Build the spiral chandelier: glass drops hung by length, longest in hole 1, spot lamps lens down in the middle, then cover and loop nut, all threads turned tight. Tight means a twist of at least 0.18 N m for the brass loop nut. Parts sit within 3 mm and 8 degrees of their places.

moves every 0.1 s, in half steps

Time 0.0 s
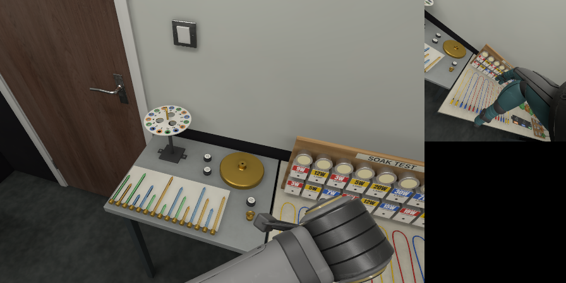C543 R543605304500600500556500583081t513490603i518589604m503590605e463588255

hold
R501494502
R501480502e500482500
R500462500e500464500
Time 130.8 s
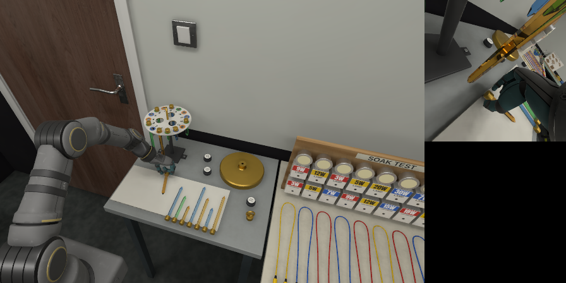C543 R455704420500600500600500496015t513520604i513559605m505537562e413605362

hold
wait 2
Rt500502500i500498500
R500500500t500505500i500496500
hold
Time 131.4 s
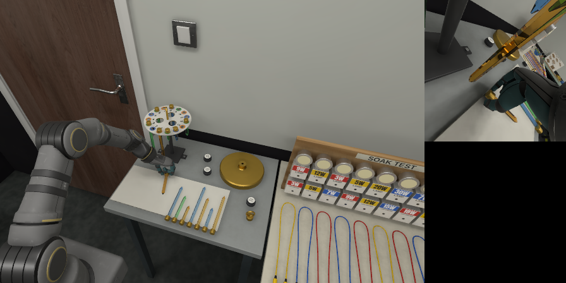C543 R455705420500600500600500496011t513522604i513556605m505537562e413605362

Rt500504500i500496500
Rt500503500i500496500
Rt500503500i500496500
Rt500503500i500496500
Rt501505499i501494499
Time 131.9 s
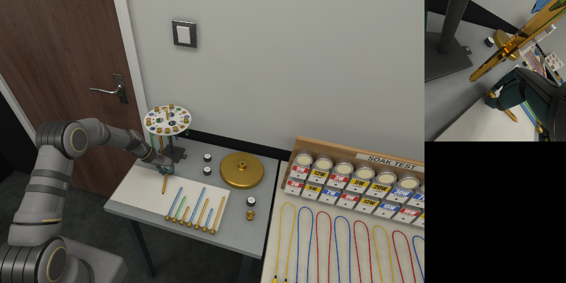C543 R455705420500600500600500496007t513525605i513553606m505537562e413605362

Rt502516494i503484493m500500498
Rt503526488i505475487m500500497
Rt503528487i505474486
Rt503528487i505474487m500500497
hold
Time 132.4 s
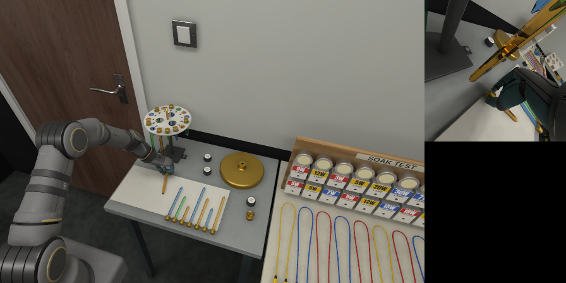C543 R455705420500600500600500496004t513527604i513551605m505537559e413605362

Rm500500497
hold
hold
Rm499497497
Ri505473486
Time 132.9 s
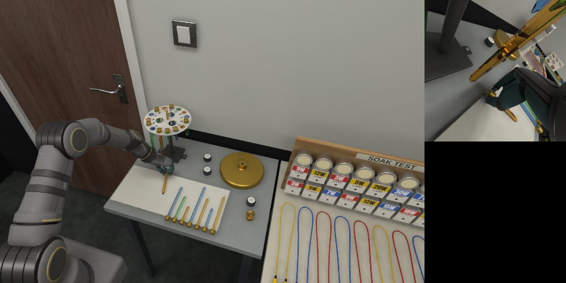C543 R455705420500600500600500496003t513528604i513551605m505535555e413605362

hold
Rm500499499
hold
hold
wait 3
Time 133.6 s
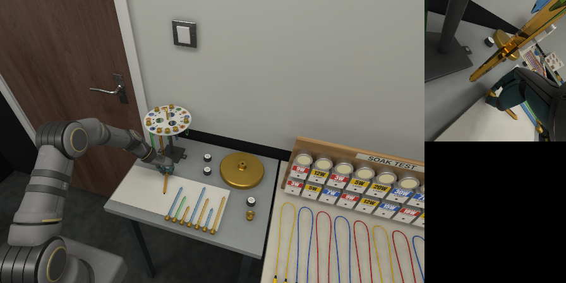C543 R455705420500600500600500496002t513528604i514551605m504534554e413605362

R501488499
R501476499
R504472496497492500500e495480488
R509476492493484498500
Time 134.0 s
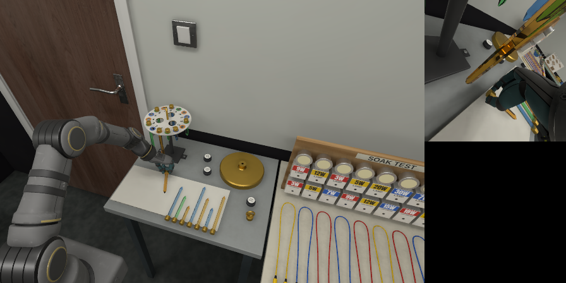C543 R456702419500600499600500499002t512528604i514551605m504534554e413603361

R515480489489472497500
R522482485486462497500
R529484487486454499500
R534486490487450498500
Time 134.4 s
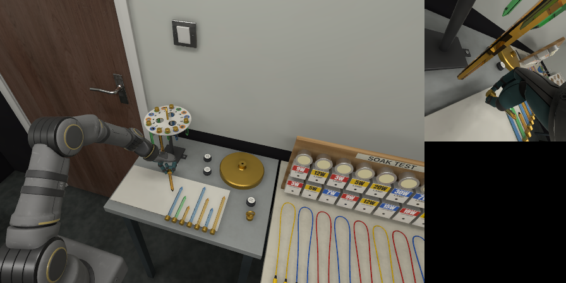C543 R460699417503600492597499522002t512528604i514551605m504534554e414599358

R537488493489446497500
R537486496492444497500
R537486499493444498500
R534484501496446498500
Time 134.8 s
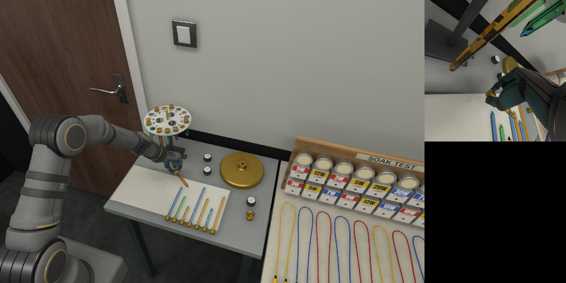C543 R466696416508599488584500554002t512528604i514551605m504534554e418595355

R532484503496446498500
R528484504497446497500e518484484
R524484502499444499500
R518484502500444497500
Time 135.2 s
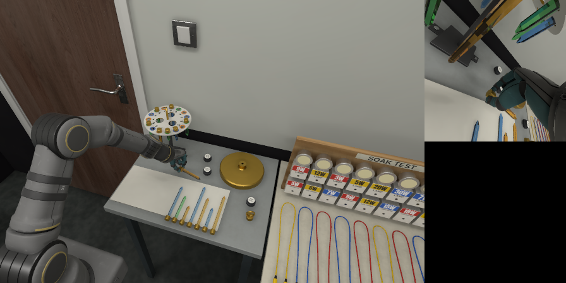C543 R471694417513599490561500579002t512528604i514551605m504534554e422592352

R514486501501444499500
R508486500501446499500
R502490496500446500500e565488459
R496490496500448500500e581490449
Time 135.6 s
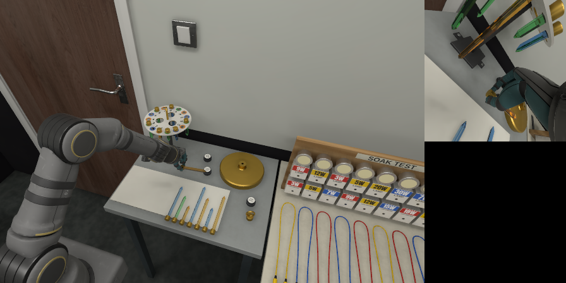C543 R472692417517598495531499595002t512528604i514551605m504534554e428590348

R492490494501448501500e560492458
R485492492501446501500
R475498485498446504500
R471500480497446503500
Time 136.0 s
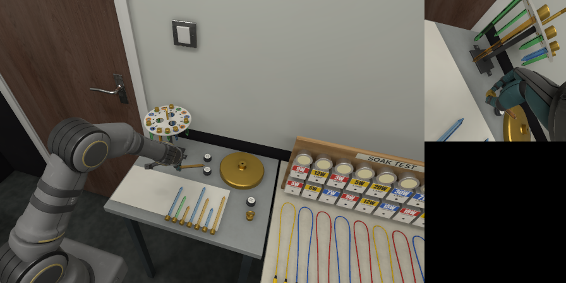C543 R470690416517599501502499600002t512528604i514551605m504534554e436589342

R467504476497444506500
R463506474497444506500
R459508470495444507500
R455510468495446507500
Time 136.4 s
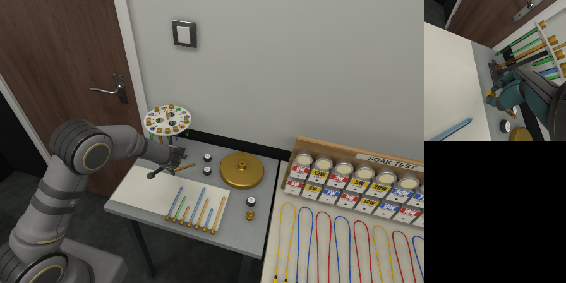C543 R462692411513599504464501593002t512528604i514551605m504534554e438588340

R450514464494446508500
R449516463494446508500
R446518460493446510500
R445520458493446510500
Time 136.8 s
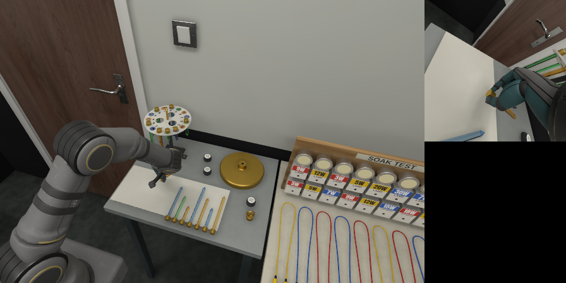C543 R454694405507600504438501579002t512528604i514551605m504534554e439589341

R448522458493452510500
R453524461494458508500
R463526469494468505500
R471526478496474504500
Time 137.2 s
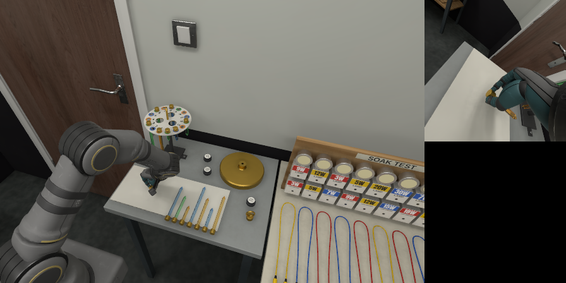C543 R445698398502600501419500559002t512528604i514551605m504534554e440591342

R482522487497484503500
R492514494
R499506499499498501500
hold
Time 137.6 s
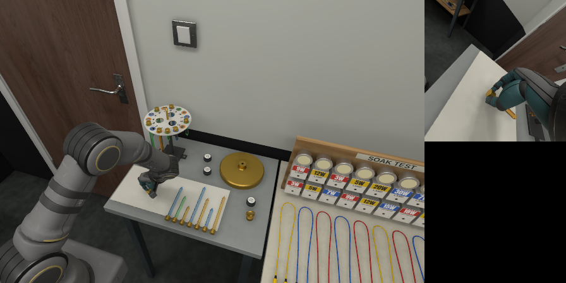C543 R442702396500600500415500553002t512528604i514551605m504534554e441593344

hold
R500510500
R500520500
R500520500
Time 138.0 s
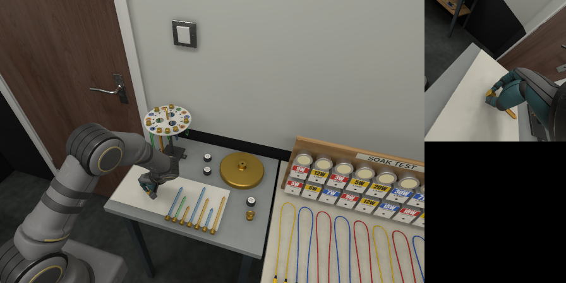C543 R442704396500600500415500553002t512528604i514551605m504534554e441594344

R500514500
hold
hold
hold
Rt503521491i503479490
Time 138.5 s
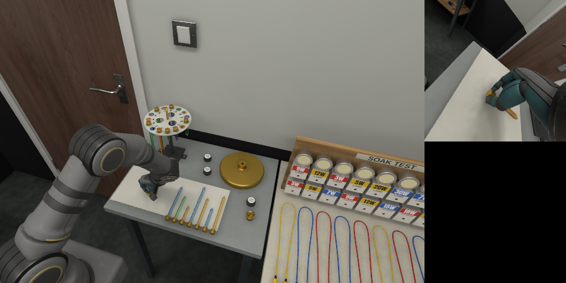C543 R442705396500600500415500553002t512528604i514551605m504534554e442596345

Rt501507498i501492498
Rt500499500i500501500
Rt500499500
Rt500499500i500502500
Rt500498500i500502500
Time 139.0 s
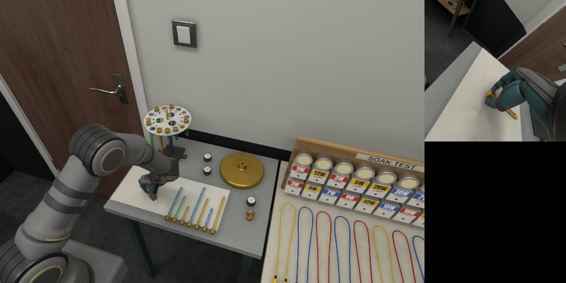C543 R442705396500600500415500553006t512525604i514553605m504534554e442596345

hold
hold
Rt501498500m500501503
Ri499501500m501502506
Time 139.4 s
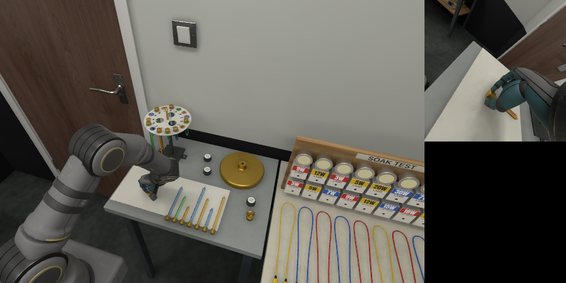C543 R442705396500600500415500553008t512524604i514555605m504534554e442596345

hold
Rm500502505
Rm500501503
hold
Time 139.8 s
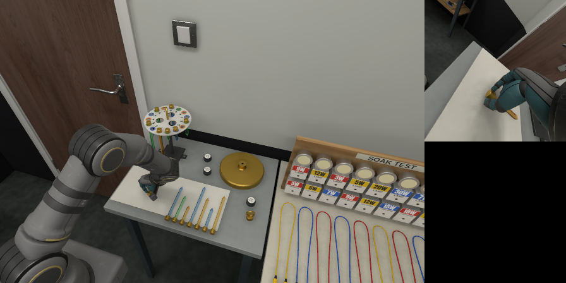C543 R442705396500600500415500553011t513522604i513556605m505536560e442596345

R501498499m500501502
R501486499
R501474501500502500500
R500472503494514500500
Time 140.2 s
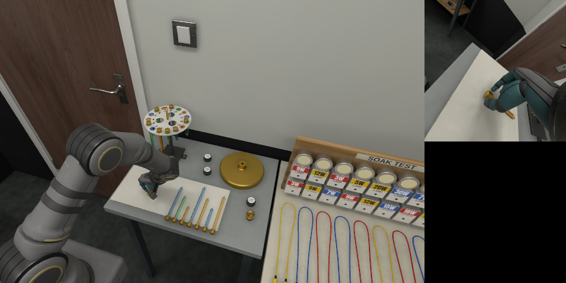C543 R443703396500600500415500553011t513522604i513556605m505537562e441594344

R499476501489530500500
R499482501486542497500
R500482500485550495500
R499482501483558494500
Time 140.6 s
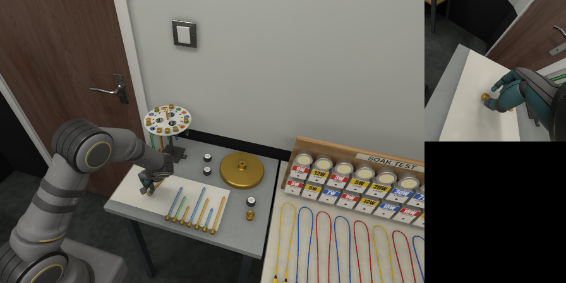C543 R442699396501600491433507573012t513522604i513556605m505537562e437590342

R496480501483566494500
R496480501486572491500e448466485
R494480500489574491500
R493480498493574490500
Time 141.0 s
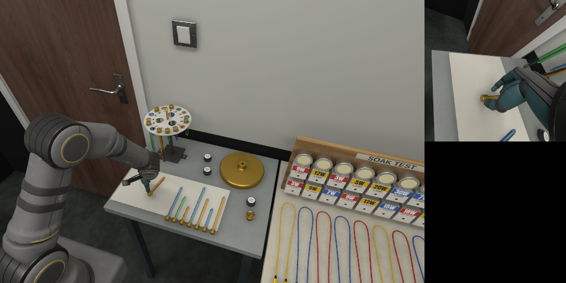C543 R441696396500599483465516592012t513522604i513556605m505537562e429584340

R493482498496574490500
R493484498502576490500
R494488497503576492500
R493490495506576492500
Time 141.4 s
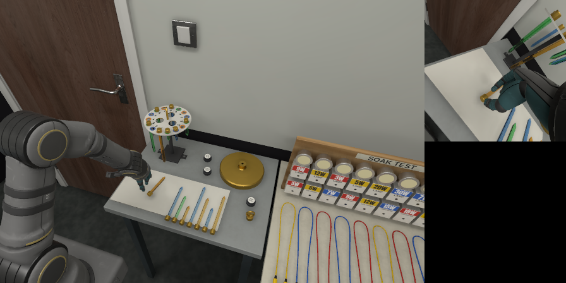C543 R440693395497599483518517597012t513522604i513556605m505537562e422579336

R495492494509574492500
R493494493512574492500
R495494491514574492500
R493496490516574494500
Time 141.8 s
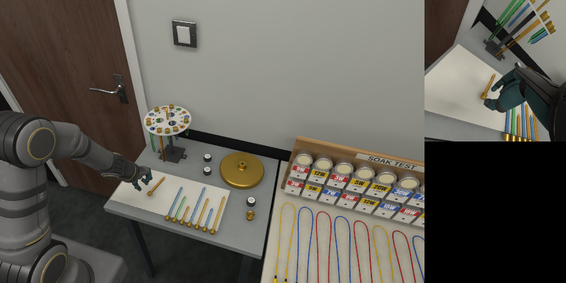C543 R438692394496600493560508579012t513522604i513556605m505537562e417577334

R493498490519574494500
R495502488519572494500
R495504488520572492500
R495506488523572492500
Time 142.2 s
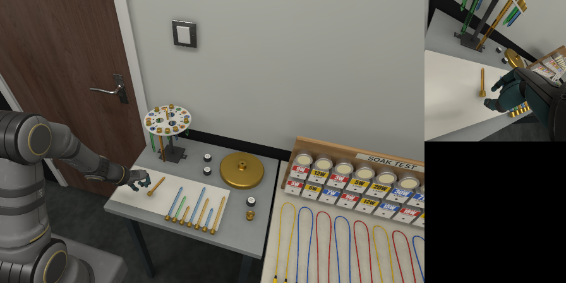C543 R438692393498600504587499550012t513522604i513556605m505537562e414578335

R495506488526572493500
R496508487527570491500
R496508487529568490500
R498510489530568488500
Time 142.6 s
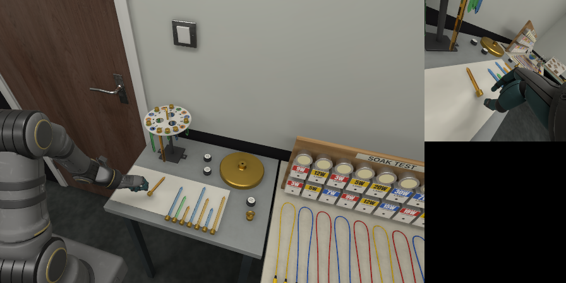C543 R437693391511597521599488502012t513522604i513556605m505537562e411581341

R496510490533568489500e487532542
R498512491534566487500
R497512494536564486500
R500512497530550488500
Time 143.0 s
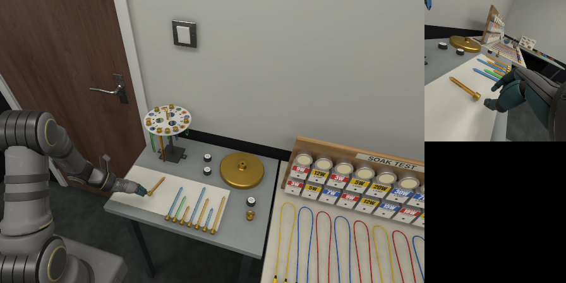C543 R437695390530589533590485459012t513522604i513556605m505537562e408587349

R499508499522534491500
R500504500512520495500
hold
R501500501
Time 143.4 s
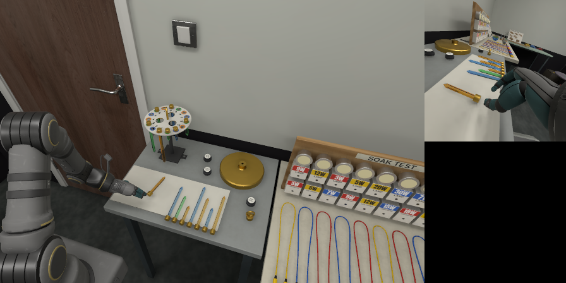C543 R437696390537586536584486448012t513522604i513556605m505537562e407591352

R503500500
hold
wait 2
R508508506510496496500
R515520513517490492500
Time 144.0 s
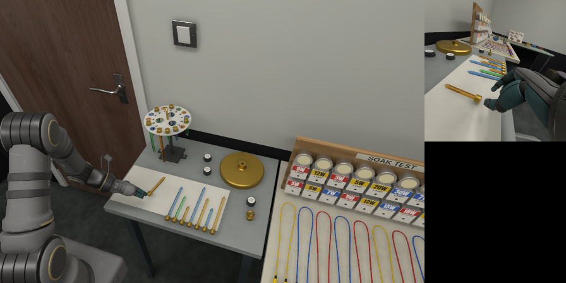C543 R438697391537584539585486448012t513522604i513556605m505537562e407591352

R521532516522488488500
R520538519522488488500
R518536516516492491500
R512532513509494495500
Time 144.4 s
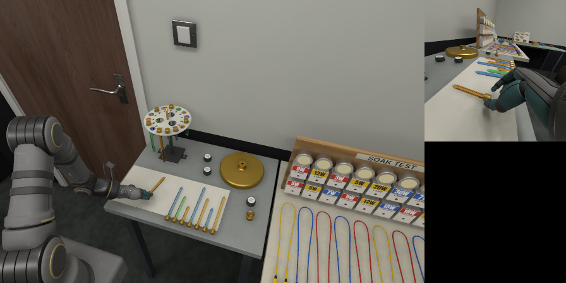C543 R441703394540576551587486452012t513522604i513556605m505537562e404598357

R508524509
R505516506
R504508502
R503504500
Rt499500501
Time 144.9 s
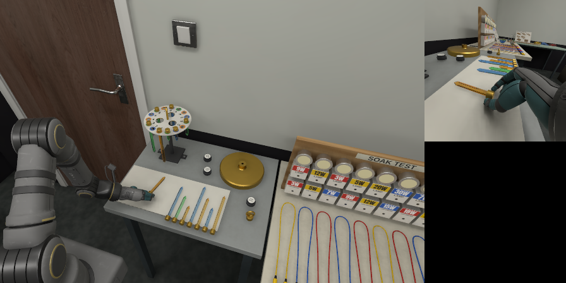C543 R441706395540576552587486453011t514523604i513556605m505537562e403601359

hold
Rt498499501
Rt498501500i500498500
Rt498505500i500495500
hold
Ri500495500
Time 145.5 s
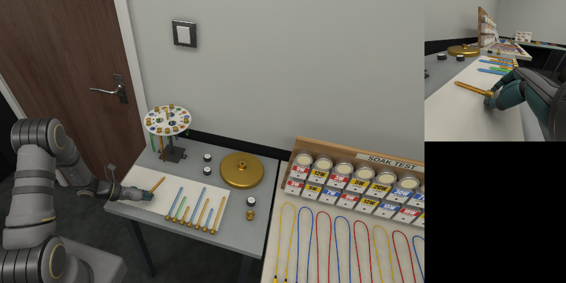C543 R441706395540576552587486453008t514525605i513553606m505537563e403601359

Rt498502500i500499500
Rt500513496i502488496m500500499
Rt501524490i504478490m500500497
Rt502531485i506472485
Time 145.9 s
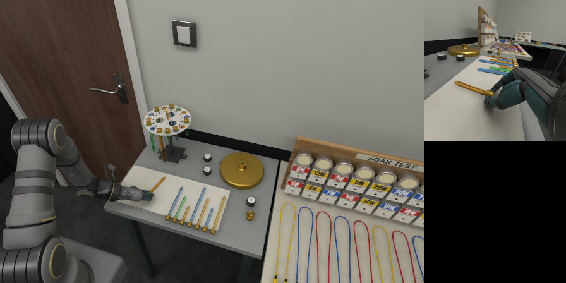C543 R441706395540576552587486453005t515526605i513551605m505537562e403601359

Rm500500497
Ri505472485m500500497
hold
Rm500500497
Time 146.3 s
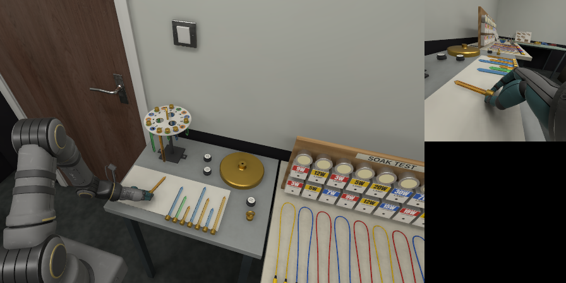C543 R442706395540576552587486453004t515528604i513551605m505537558e403601359

hold
hold
Rm499497497
hold
hold
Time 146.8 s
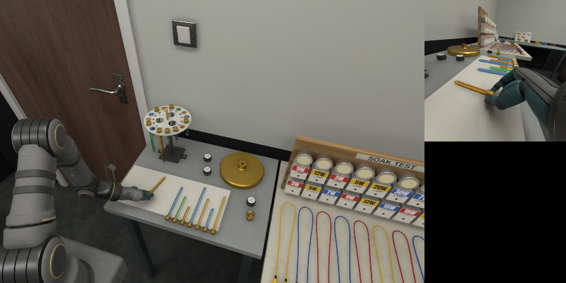C543 R442706395540576551587486453003t515528604i514551605m505536555e404601359

hold
Rm500499500
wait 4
R501494501
R501486501
R500474500
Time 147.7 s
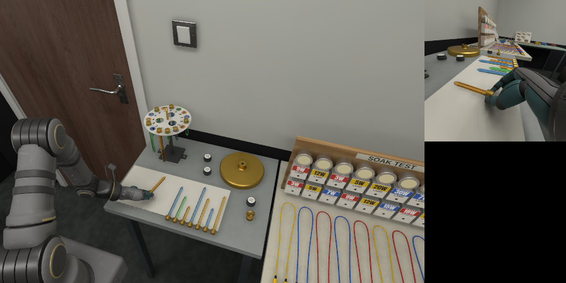C543 R442705395540576551587486453002t514528604i514551605m505534553e404600359

R500462500
R496444504499496501500
R490428512496490501500
R476422525491482502500
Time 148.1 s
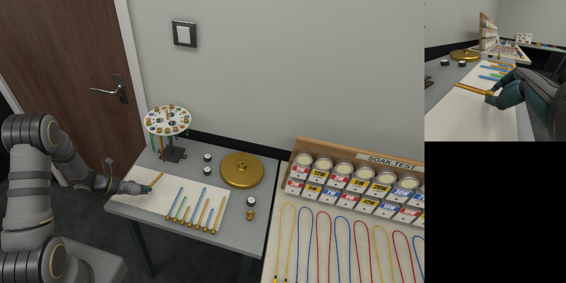C543 R441696396538577552588486455002t514528604i514551605m505534553e405593354

R465426538487472501500
R454432556483460502500
R446434571480450502500
R444436581480444499500
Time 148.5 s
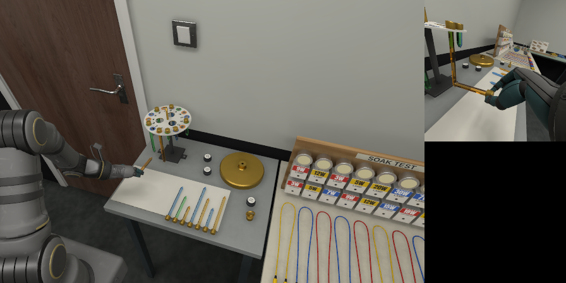C543 R432684405526582551596484477002t514528604i514551605m505534553e405584345

R447438587480442496500
R453442587483440494500
R458442590485440492500
R470440591488440487500
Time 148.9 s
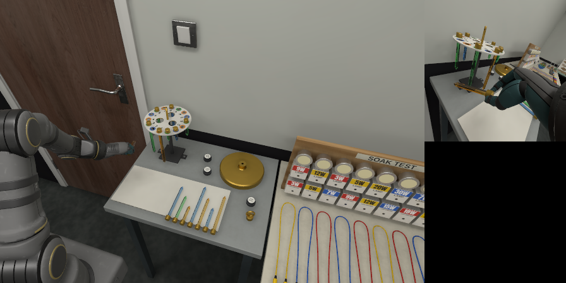C543 R424674418512587548598481510002t514528604i514551605m505534553e406581340

R477436592491440484500
R488432593492440480500
R499430591494440479500
R511428588495442474500
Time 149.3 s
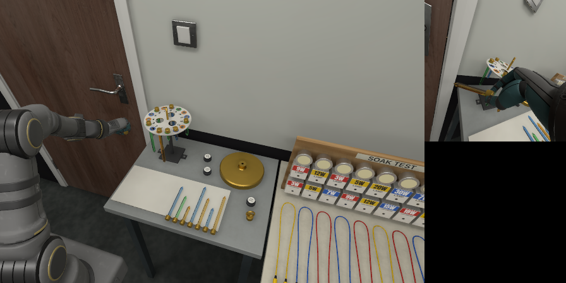C543 R419662437503589544582472550002t514528604i514551605m505534553e408580339

R521426584497444470500
R531426578499446466500
R541428571500446465500
R551430564500448462500
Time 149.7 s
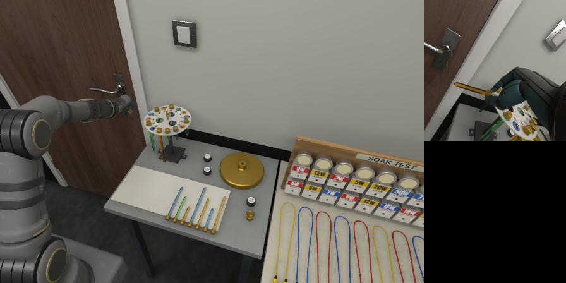C543 R423648451506589544554460574002t514528604i514551605m505534553e411581340

R560432559500450459500
R566436551497454456500
R572440542498454453500
R575444534496456452500
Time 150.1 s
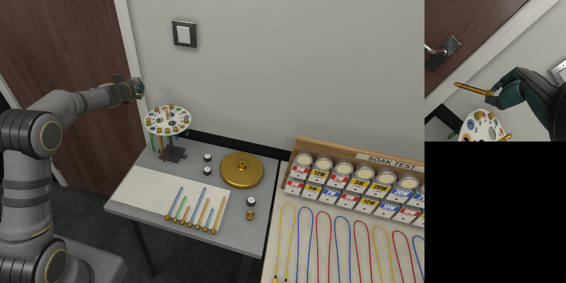C543 R433638460515588546522452585002t514528604i514551605m505534553e415583343

R580448527496456452500
R581456517493458452500
R582464509492458450500
R582472503491460449500
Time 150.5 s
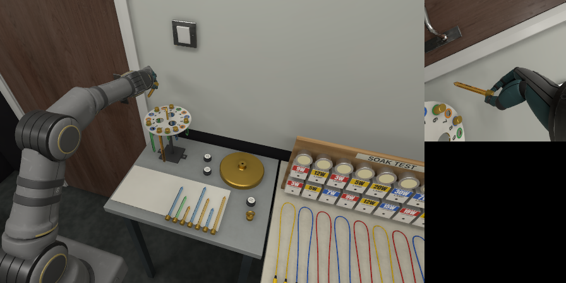C543 R449629465530582549479455587002t514528604i514551605m505534553e423586345

R579480497488460449500
R577488492486460450500
R571496489485458448500
R563506485484456450500
